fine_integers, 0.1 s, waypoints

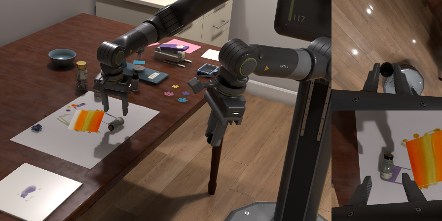R 356 -552 71, -18 -1 -98, 18 -98 -2, 55. L 640 -100 268, 0 -17 -99, -68 -72 12, 24. Camera 1652 285 912, -78 -40 -48, -48 88 6
35556,-55240,7145,-31110,-2800,2759,5498,63988,-9994,26848,27752,-10921,962,2379

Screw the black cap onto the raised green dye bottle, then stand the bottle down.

36874,-55441,6863,-30819,379,5675,5498,63942,-10026,26855,27666,-11126,961,1940
